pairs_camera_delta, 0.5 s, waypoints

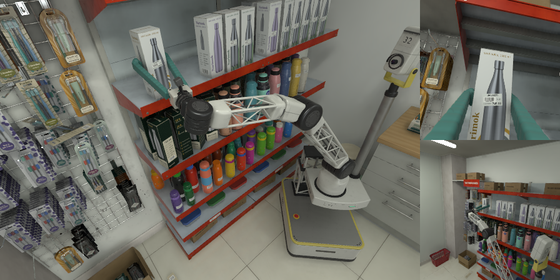R -257 -342 954, -53 -65 55, 85 -39 36, 97. Camera 1955, -9 -78 -62

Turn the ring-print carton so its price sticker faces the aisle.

position x=+0 y=+3 z=+2 rotation rx=-0.4 ry=+0.2 rz=-0.1 grip=-3
